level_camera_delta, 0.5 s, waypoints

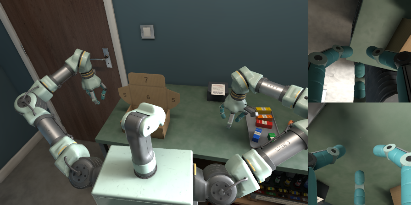R 296 645 666, -3 99 10, -100 -3 -8, 51, tips 0 -34 147, 29 17 147, -29 17 147. L -344 586 824, 5 100 7, 83 -8 55, 26, tips 0 21 146, 18 -11 147, -18 -10 147. Base. Camera 1580, -5 61 79, 100 9 0

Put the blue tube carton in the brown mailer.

R614525493502570497501t500500500i500500500m500500500 L500500500500500500499t500500500i500500500m500500500 B500500500
